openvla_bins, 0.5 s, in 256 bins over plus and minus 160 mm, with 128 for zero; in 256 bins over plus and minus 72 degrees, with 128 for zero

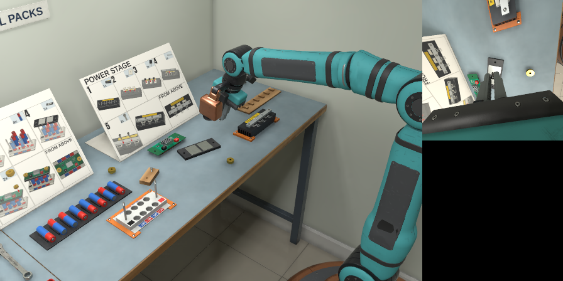R 35 -87 1437, -23 68 70, 74 58 -33, 8. Camera 850, -1 -84 -55

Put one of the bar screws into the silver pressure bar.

181 104 167 125 95 80 0
